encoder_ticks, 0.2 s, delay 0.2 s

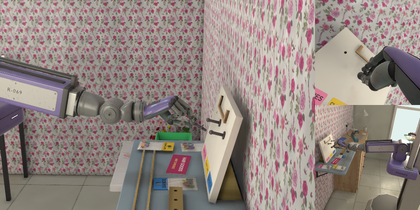R joints -4 77 6 0 14 -3, 750 60 156, 81 2 -59, 58 8 81, 2, tips 15 39 122, 24 60 122, 6 53 122, -8 29 66, -17 31 59. Torso joints 591. Base. Camera 905 -1092 552, -20 94 -28, 98 21 0
2005,2928,6,2051,2204,2011,2,15,39,122,24,60,122,6,53,122,-8,29,66,-17,31,59,591,0,0,2048

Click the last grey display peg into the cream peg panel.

1968,2874,29,2008,2435,2084,0,16,46,120,23,56,122,6,52,121,-8,29,64,-16,31,60,591,0,0,2048
